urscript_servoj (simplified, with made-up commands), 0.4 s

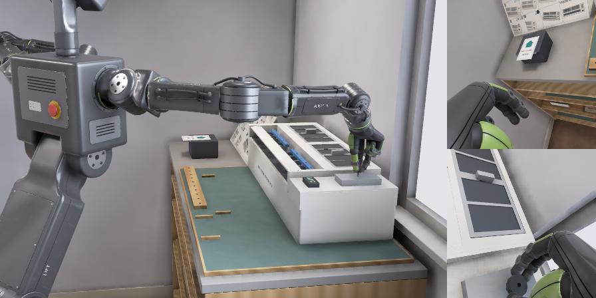R joints -30 92 27 60 114 -56 -35, 418 -681 209, 0 0 -100, 100 -1 0, 19, tips 15 30 124, 24 63 125, 6 65 125, -10 43 56, -22 42 51. L joints 123 71 -119 136 65 -69 70, 410 249 249, 1 1 -100, -100 1 -1, 47, tips 15 -16 125, 24 -78 126, 6 -78 126, -10 -40 66, -21 -39 59. Torso joints 450. Base. Camera -948 -1238 639, 78 57 -26, 60 -80 1
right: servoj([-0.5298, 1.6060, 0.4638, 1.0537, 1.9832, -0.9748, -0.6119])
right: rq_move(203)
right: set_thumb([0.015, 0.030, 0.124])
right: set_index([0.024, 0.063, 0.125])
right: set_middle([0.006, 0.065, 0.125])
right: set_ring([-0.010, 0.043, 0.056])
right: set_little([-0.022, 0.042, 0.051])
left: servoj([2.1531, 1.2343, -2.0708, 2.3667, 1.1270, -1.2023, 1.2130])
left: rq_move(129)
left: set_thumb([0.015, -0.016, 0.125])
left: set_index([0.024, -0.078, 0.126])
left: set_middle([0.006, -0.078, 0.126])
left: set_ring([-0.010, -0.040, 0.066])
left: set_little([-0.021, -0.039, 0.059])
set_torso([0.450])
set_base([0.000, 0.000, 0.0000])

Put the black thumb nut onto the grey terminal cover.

right: servoj([-0.5370, 1.6073, 0.4597, 1.0521, 1.9945, -0.9636, -0.6192])
right: rq_move(243)
right: set_thumb([0.016, 0.049, 0.117])
right: set_index([0.022, 0.054, 0.122])
right: set_middle([0.006, 0.055, 0.121])
right: set_ring([-0.010, 0.044, 0.055])
right: set_little([-0.021, 0.041, 0.051])
left: servoj([2.1528, 1.2339, -2.0708, 2.3656, 1.1274, -1.2018, 1.2125])
left: set_thumb([0.015, -0.015, 0.125])
left: set_index([0.024, -0.079, 0.126])
left: set_middle([0.006, -0.079, 0.126])
left: set_ring([-0.010, -0.041, 0.066])
set_base([0.000, 0.000, 0.0003])
